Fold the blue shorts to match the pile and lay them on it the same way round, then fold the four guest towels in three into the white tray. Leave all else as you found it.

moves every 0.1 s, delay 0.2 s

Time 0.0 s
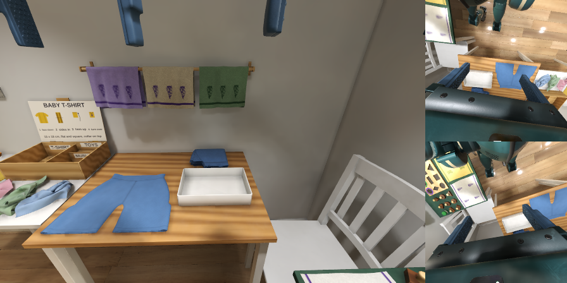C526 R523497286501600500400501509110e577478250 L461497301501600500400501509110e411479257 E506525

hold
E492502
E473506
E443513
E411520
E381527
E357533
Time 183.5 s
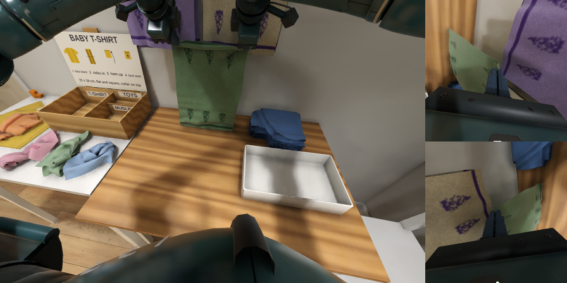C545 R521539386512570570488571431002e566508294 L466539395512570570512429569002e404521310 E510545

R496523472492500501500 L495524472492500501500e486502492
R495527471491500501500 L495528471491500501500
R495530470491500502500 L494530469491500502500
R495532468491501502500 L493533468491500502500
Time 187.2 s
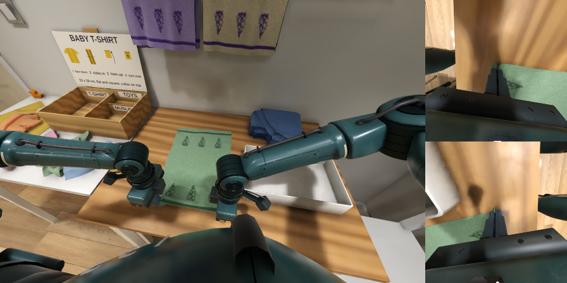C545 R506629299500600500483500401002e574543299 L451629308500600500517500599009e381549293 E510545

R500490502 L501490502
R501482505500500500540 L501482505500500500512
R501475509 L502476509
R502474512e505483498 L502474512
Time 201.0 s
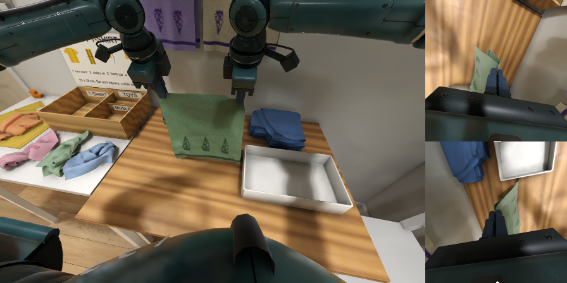C545 R515557349506593537487537408003e577507290 L462558357505593537513463592002e393523303 E510545

R518468496507501499500 L518468499507501499500
R520475497507502499500 L521476498507501499500e511486503
R522483497506502499500 L523482497507501499500e512486503
R527490497504501499500 L527491497505501499500
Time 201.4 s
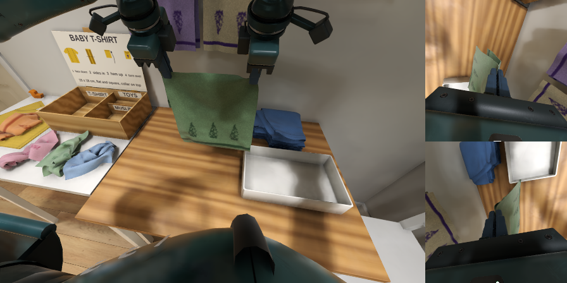C545 R523543347507588546486547413003e583501284 L469544356507588546514453587002e398517304 E510545

R531496496502500499500 L531496496
R538498496 L537498496501500499500
R543498495501500499500e532505479 L542498495
R546499494e533507476 L546498495502500500500
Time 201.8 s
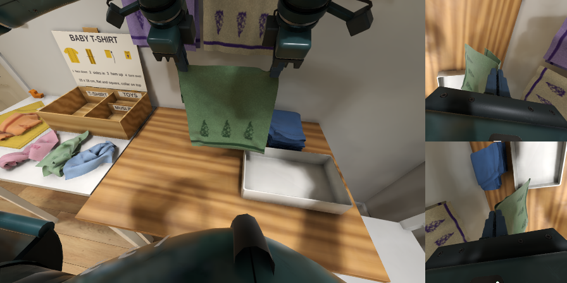C545 R536541346508586550486551415003e594502278 L482541355509586550514449585002e407513308 E510545

R547499494501500500500e532509474 L547499495
R545500495501500500500e529511476 L544499495502501500500
R541499496e525511478 L541499496
R538500496501501499500e522511479 L538500496501500499500
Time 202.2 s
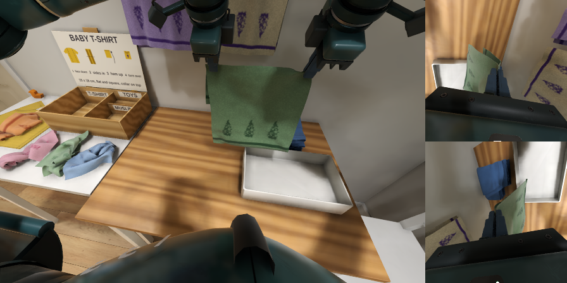C545 R555540343508585552486552416003e607505268 L501541353508585552515448584002e423509312 E510545

R537501497e518511481 L536501496
R536501497e517511481 L536502497
R535502497e516511482 L535502497
R534503497e514511483 L534503497
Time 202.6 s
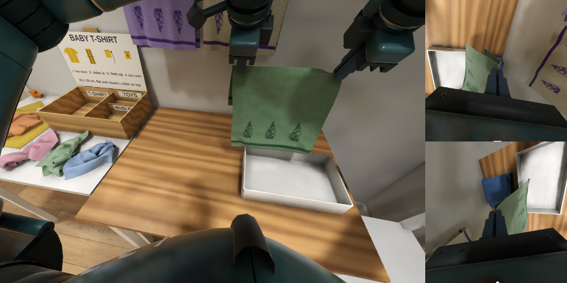C545 R570540342509585552485553417003e615510260 L517541351509585552514447584002e438507314 E510545

R532504497e512510484 L532504498
R529505498 L529505499
R525505499500500500500 L525504499
R519505499 L519505499
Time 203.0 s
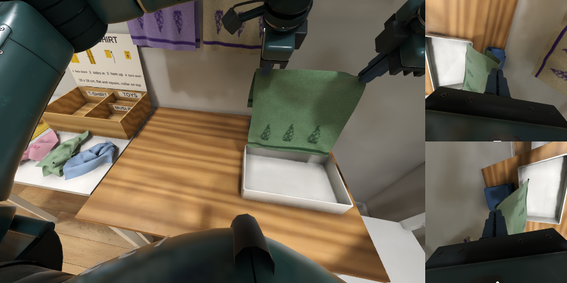C545 R584542341509585552486553417003e621515253 L530543350509585552514447584002e451507313 E510545

R514505500 L513505500
R508507501 L508507500
R505509501499500500500 L505509501499500500500
R504511501 L504512501
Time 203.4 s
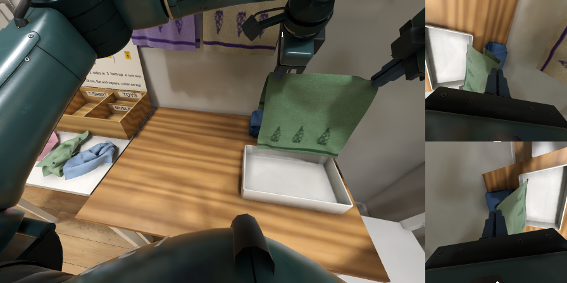C545 R590544341509585552485553417003e623518251 L537545350509585552514447584002e457509313 E510545

R504514501498500500500 L503514501499500500500
R503516500 L503515501499500500500
R502518500499500500500 L502517501e502505502
R501520500 L501519501499500500500e501505502
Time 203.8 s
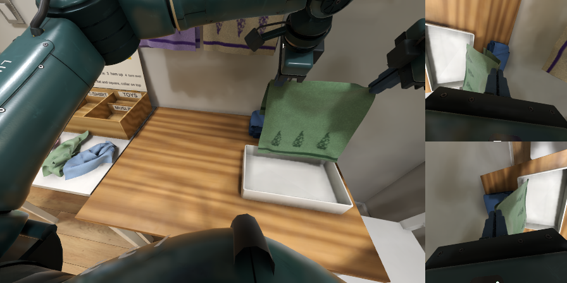C545 R592550341509586550486551415003e623520251 L538551350509586551514448584002e459512314 E510545

R501518501499500500500 L501519500499500500500
R501511500 L500512500
R500504500
hold
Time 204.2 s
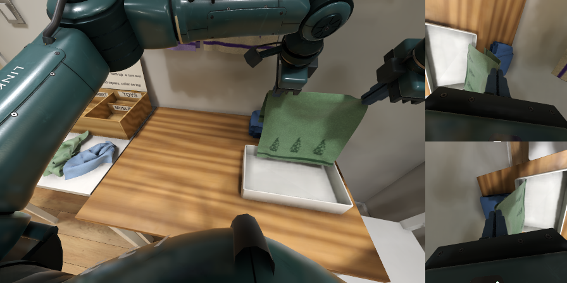C545 R592557342509587549486550415003e624522250 L539558351509586550514450585002e459514314 E510545

L500500500
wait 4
E499500
E484499
E456496
E424492
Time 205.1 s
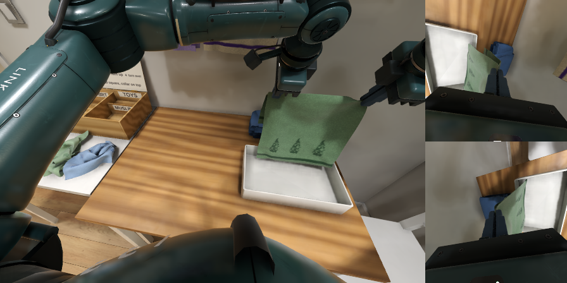C545 R592557342509587549486550415003e624522251 L538558351508586550514449585002e459514314 E510545

E406490
E407490
E430492
hold
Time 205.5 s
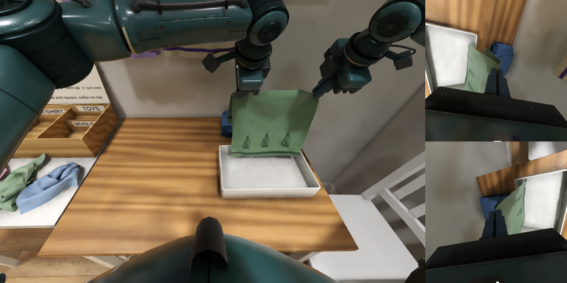C544 R555558365494587550512550414003e612523287 L501558358494586550489449586002e435515299 E493543

L500500500499500500500
hold
hold
hold
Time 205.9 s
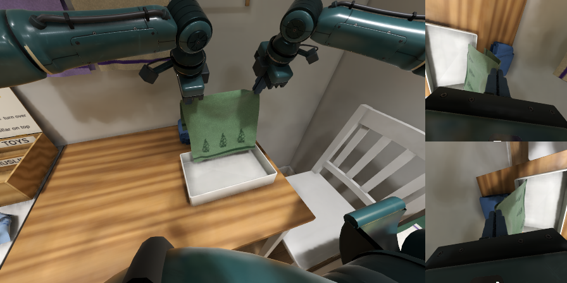C542 R528558373485587548527550418003e599523307 L477559356484587547473450582002e423516287 E482542

hold
R500501500 L500501499
R498505500499500500500 L498505499
R497510500498500500500 L496510499499500500500
R497513499497500499500 L496513500498500499500
R499514498497500499500e498498501 L498513499497500499500
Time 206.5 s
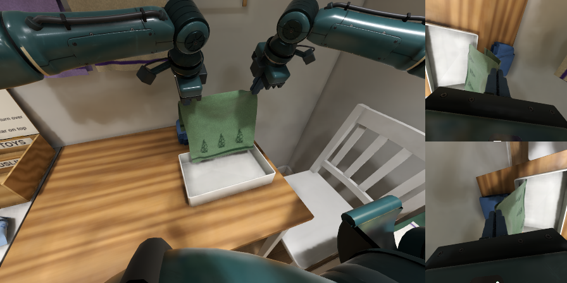C542 R527559373484587547528549418003e598523308 L476560356484587547473450582002e422517287 E482542

R501514495497500499500 L501514495496500499500
R503514490497500499500 L503514490496500499500
R505515485496500499500 L505515485496500499500
R506516482495500498500 L506516481495500498500
